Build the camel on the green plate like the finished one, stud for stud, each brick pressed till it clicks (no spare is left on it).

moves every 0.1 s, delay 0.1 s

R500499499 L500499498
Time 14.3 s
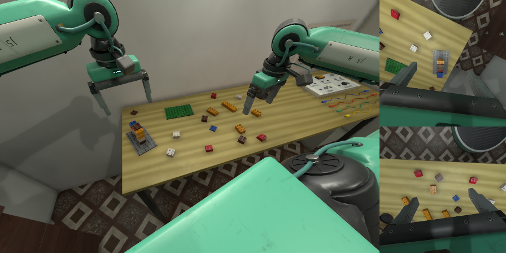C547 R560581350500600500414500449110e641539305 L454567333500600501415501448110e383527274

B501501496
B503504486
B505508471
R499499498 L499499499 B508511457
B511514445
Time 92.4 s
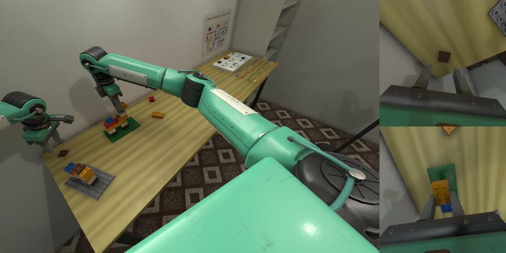C547 R417607377500600500573500431031e506568354 L357623334476597496514500401048e356551246

R500507499 L500524499
R500505499 L500525499
R502502499 L501521499
R504500499 L501513499
R503500501 L501506499
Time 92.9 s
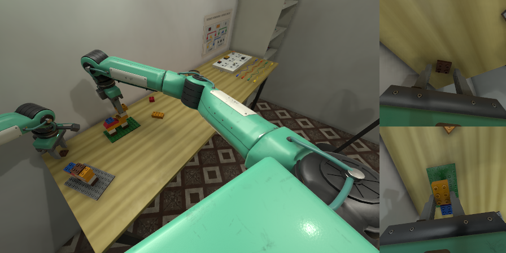C547 R417610377500600500573500431031e506570354 L357635334476597496514500401048e356557247

R501501502 L501501500501500500460
R500506500 L501499500500500500460
R501511498 L501498499500500500462
R501514498
R501513498 L500499500
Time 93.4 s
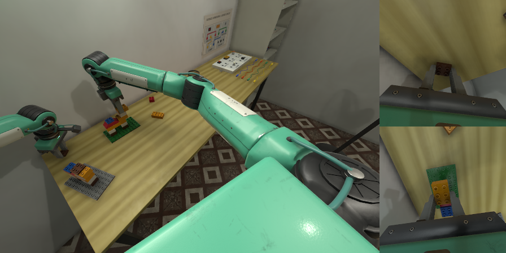C547 R417611378499600501573501431031e506570355 L357636334476597497514500401031e356558247

R501508499
R501501499
R501500499
hold
R501499498
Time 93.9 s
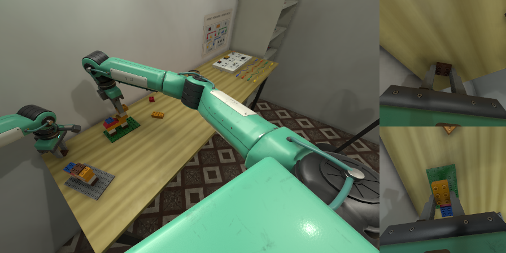C547 R417611378500600500573500431031e506570354 L357636334476597497514500401031e356558247

hold
hold
hold
R501499499500500500517
hold
hold
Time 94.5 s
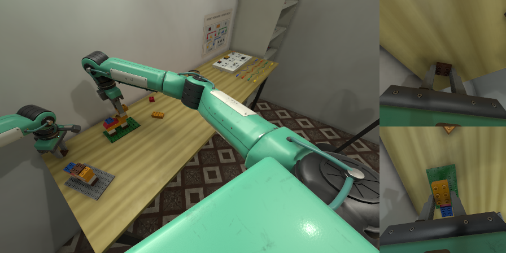C547 R417611377500600500573500431045e506570354 L357636334476597497514500401031e356558247

R502499500
R502494500500500500521 L501494500
R502482500 L501483500
R509473498500500500522 L507473503e503486505
R528475496e526492512 L521467513500497500500
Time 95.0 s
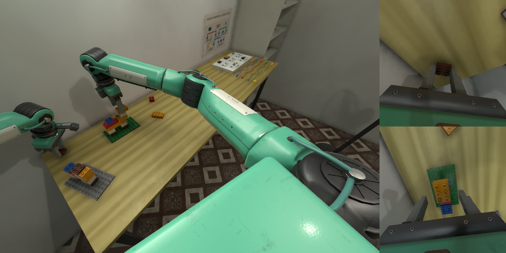C547 R418606377500600500573500431079e506568354 L357632334476597497514500401031e356556246

R549486495500500500521e548496520 L534466523500494501500
R562497496e563495522 L543468530500489501500
R566505494e567497518 L545471532500486500500
R566508493e566501513 L546472532500484500500
R566509492 L545472531500482500500
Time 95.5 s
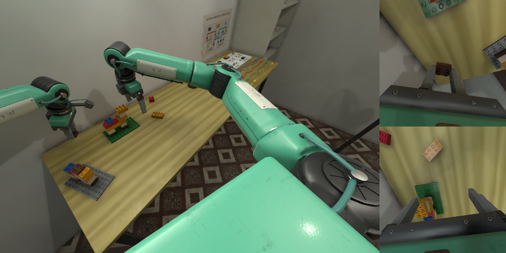C547 R443603375500600501573501431110e531566363 L375617347477597493531500405031e365549259

R565509492 L546474531500481500500
R558506493 L546472532500481500500
R545505494 L546472531500481501500
R529503496 L545472531501482501500
R513501497 L545473531501484501500
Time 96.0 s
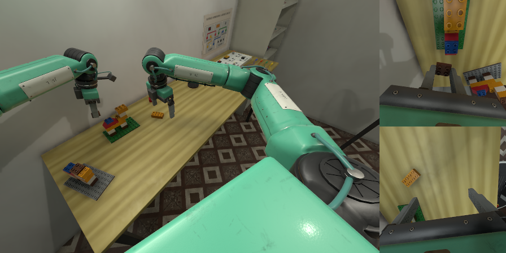C547 R471606372499600501573501431110e560568365 L398602364481597485561499421031e385544280

R503500498 L541479529501488500500
R499499499499500500500 L534494523501492500500
R499499499 L523509515501495500500
L511517506
L502515501
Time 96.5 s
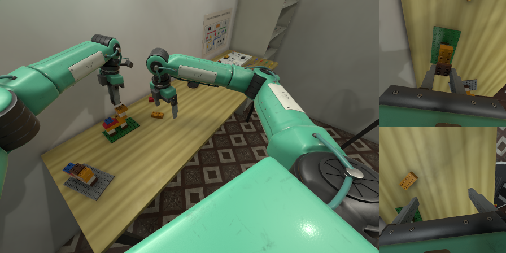C547 R473606372500600500573500431110e564568364 L416598377484597482574500432031e410545294

L499508498500500500500
hold
hold
hold
hold
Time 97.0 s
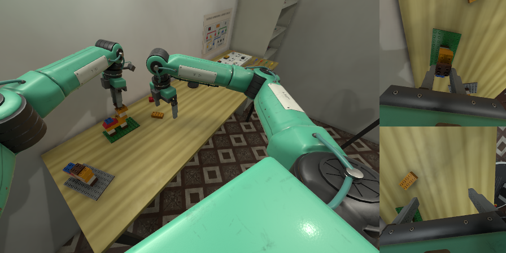C547 R473606372500600500573500431110e564568365 L416602377484597482574500432031e411547294

hold
L498499497
L498499496
hold
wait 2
L500504497
